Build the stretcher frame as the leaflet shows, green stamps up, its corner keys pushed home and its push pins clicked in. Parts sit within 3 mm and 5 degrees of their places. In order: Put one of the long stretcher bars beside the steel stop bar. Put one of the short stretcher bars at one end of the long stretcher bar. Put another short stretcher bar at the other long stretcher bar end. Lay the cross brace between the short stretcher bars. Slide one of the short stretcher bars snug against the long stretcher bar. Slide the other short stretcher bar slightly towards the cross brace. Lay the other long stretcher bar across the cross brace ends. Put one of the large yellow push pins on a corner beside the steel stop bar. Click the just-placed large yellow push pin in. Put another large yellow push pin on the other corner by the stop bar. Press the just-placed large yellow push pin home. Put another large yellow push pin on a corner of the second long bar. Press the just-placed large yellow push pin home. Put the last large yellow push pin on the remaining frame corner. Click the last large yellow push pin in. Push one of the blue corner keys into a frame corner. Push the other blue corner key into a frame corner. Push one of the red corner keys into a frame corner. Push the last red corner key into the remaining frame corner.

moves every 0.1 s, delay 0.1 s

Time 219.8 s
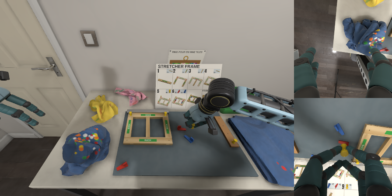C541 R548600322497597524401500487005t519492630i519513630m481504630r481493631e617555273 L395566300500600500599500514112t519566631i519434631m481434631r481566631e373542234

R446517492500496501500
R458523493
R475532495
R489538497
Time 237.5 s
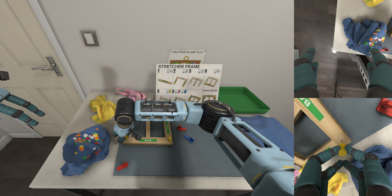C541 R470620318480597515439500421004t519489630i519510630m481505631r481494631e557570306 L395566300500600500599500514112t519566631i519434631m481434631r481566631e373542233

R501506499
R501505499
hold
hold
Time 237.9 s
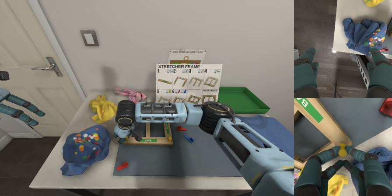C541 R470623318480597515439500421004t519489630i519510630m481505631r481494631e557571306 L395566300500600500599500514112t519566631i519434631m481434631r481566631e373542233

hold
R501503499t500513494i500481491m500479488r500521488
R501505499t500520489i500471483m500470479r500531479
R501506499t500521488i500470481m500469477r500532477
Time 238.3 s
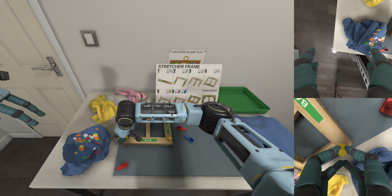C541 R470623318480597515439500421004t519489630i519510630m481505631r481494631e557571306 L395566300500600500599500514112t519566631i519434631m481434631r481566631e373542234

R501506500t500515492i500476487m500475484r500525484
R501504500t500505499i500491497m500491496r500509496
R501503500t500498501i500501500m500501500r500498500
R501501500t500496501i500503500m500503500r500496500
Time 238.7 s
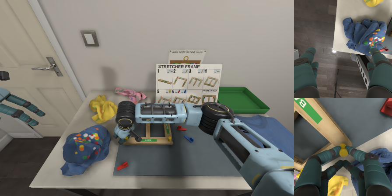C541 R470624318481597514439500421003t519490629i519510630m481505631r481495631e557572306 L395566300500600500599500514112t519566631i519434631m481434631r481566631e373542234

Rt500494501i500505500m500505500r500495500
R501500499t500491501i500507500m500511500r500490500
R501498499t500491501i500508500
R501493499t500498500i500503500
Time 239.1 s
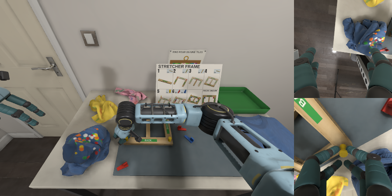C541 R470624318481597514439500421015t519484630i519515631m481511631r481489631e557572305 L395566300500600500599500514112t519566631i519434631m481434631r481566631e373542233

R501488499
R501482499t500503500
R502478499t500504501i500496501m500495500r500505500
R502482499
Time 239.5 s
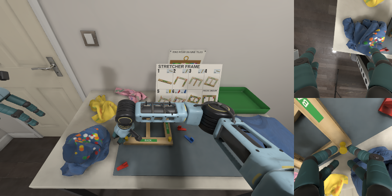C541 R470621318480597515439500421021t519482631i519519631m481518631r481482631e557571306 L395566300500600500599500514112t519566631i519434631m481434631r481566631e373542233

R501488499t500505500i500496500m500495500r500505500
Rt500506500i500494500m500495500r500506500
Rt500506500i500494500m500495500r500505500
Rt500505500i500495500m500495500r500505500
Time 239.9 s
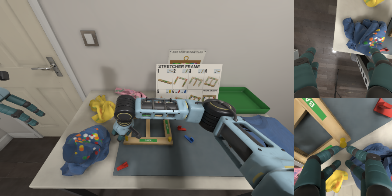C541 R470616318480597515439500421010t519487631i519514631m481512631r481488631e557569306 L395566300500600500599500514112t519566631i519434631m481434631r481566631e373542233

Rt500506500i500494500m500495500r500506500
Rt500505500i500494500m500495500
Rt500501499i500498499m500499499r500502499
R501501499501500500500t500513493i500480489m500479489r500521489
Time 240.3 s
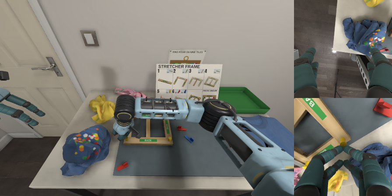C541 R470616318480597515439500421000t519494632i519508632m481507632r481493632e557569306 L395566300500600500599500514112t519566631i519434631m481434631r481566631e373542233

R501504498t500510495i500486493m500485493r500515493
R501506498t500514494i500480490m500479489r500521489
R502507500t500506498i500490496m500489495r500511495
R502509502t500510496i500485493m500484492r500516492
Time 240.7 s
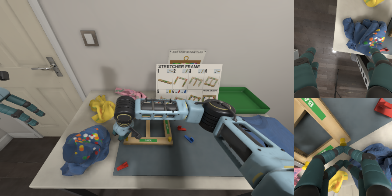C541 R470617318481597515439500421000t519496630i519507631m481506631r481495631e557569306 L395566300500600500599500514112t519566631i519434631m481434631r481566631e373542233

R502512504t500524484i500463472m500463472r500537471
R501513504t500535469i500453447m500452446r500548445
Rt500537466i500452443m500452441r500548440
Rt500536467i500453444
